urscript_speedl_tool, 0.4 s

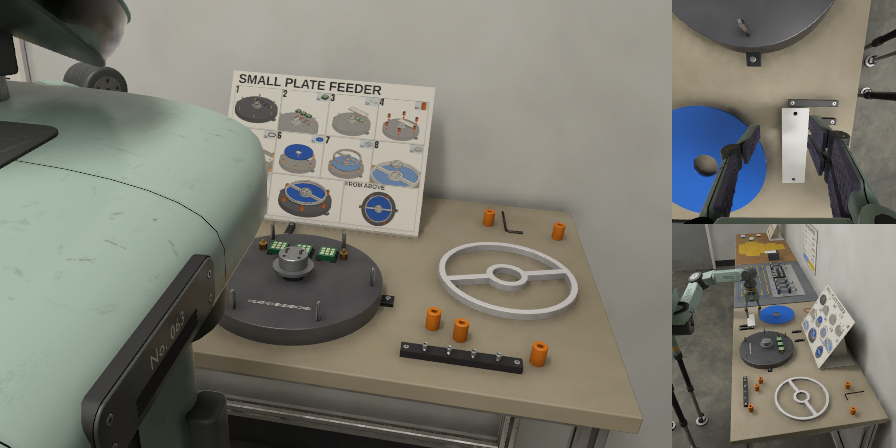R -318 497 901, 8 100 -1, -17 0 -99, 60. Base. Camera 589, 2 45 89, 100 -4 0

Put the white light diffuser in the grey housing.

speedl(in_tool([-0.101, 0.045, 0.046, 0.00, 0.04, -0.02]), a=5)
rq_move(127)
set_base([0.000, 0.000, 0.000])
